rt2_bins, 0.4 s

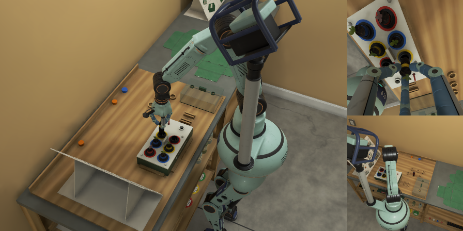R 337 185 1014, 1 0 -100, 59 -80 0, 21, tips 0 -18 146, 16 9 146, -16 9 146. Base. Camera -213 1238 2313, 29 -63 -72, -90 -44 2

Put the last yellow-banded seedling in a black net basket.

0 128 128 109 125 130 128 245 128 128 128 128 128 128 128 128 128 128 128 128
